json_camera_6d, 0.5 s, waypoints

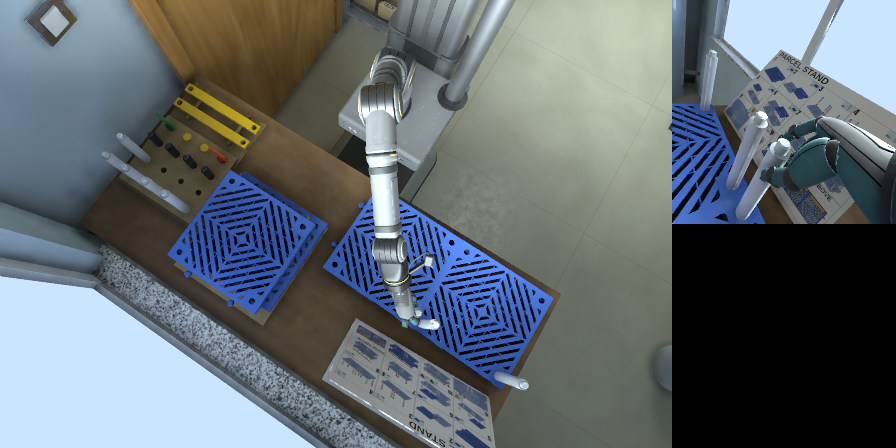R 192 218 1070, 36 34 87, -5 94 -35, 16, tips 18 23 106, 23 58 106, 1 46 99. Base. Camera 1264, -1 -22 -98
{"arm": {"position": [0.192, 0.218, 1.070], "rotation": [0.933, -0.081, -0.351, -0.051, 0.935, -0.350], "gripper": 0.016, "thumb": [0.018, 0.023, 0.106], "index": [0.023, 0.058, 0.106], "middle": [0.001, 0.046, 0.099]}, "base": [0.000, 0.000, 0.000]}

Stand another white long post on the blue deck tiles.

{"arm": {"position": [0.192, 0.211, 1.036], "rotation": [0.933, -0.080, -0.352, -0.051, 0.936, -0.349], "gripper": 0.045, "thumb": [0.014, 0.009, 0.105], "index": [0.020, 0.071, 0.106], "middle": [0.000, 0.067, 0.104]}, "base": [0.000, 0.000, 0.000]}
